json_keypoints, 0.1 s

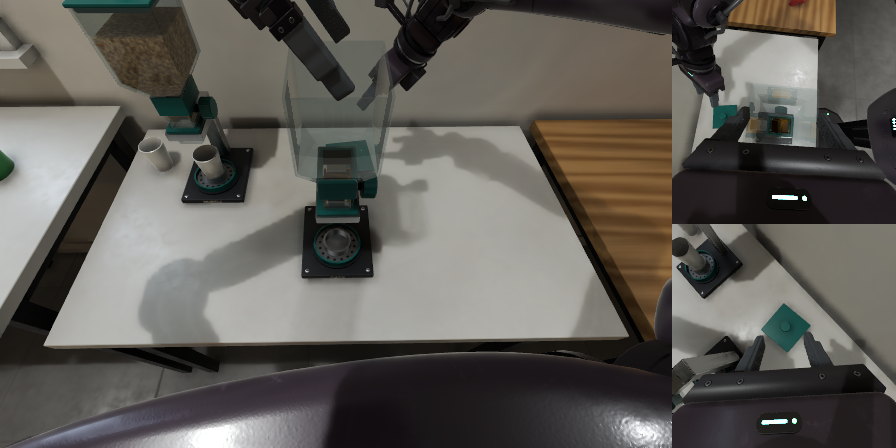R 662 -162 214, 35 35 -87, 71 -70 0, 56. L 430 -55 426, -8 -59 -81, -99 12 0, 97. Base. Camera 125 -10 587, 53 -8 -84, -14 -99 0
{"right": {"points": [620.4, -204.9, 318.7, 635.0, -135.7, 214.6, 689.0, -189.1, 214.4]}, "left": {"points": [439.3, 15.2, 523.0, 371.8, -47.9, 426.5, 488.3, -62.5, 426.1]}, "base": [0.0, 0.0, 0.000]}

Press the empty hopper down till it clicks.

{"right": {"points": [620.3, -205.1, 318.7, 634.8, -135.9, 214.5, 688.8, -189.3, 214.3]}, "left": {"points": [439.5, 14.2, 508.7, 372.1, -48.2, 411.8, 488.4, -62.9, 411.3]}, "base": [0.1, 0.1, 0.000]}
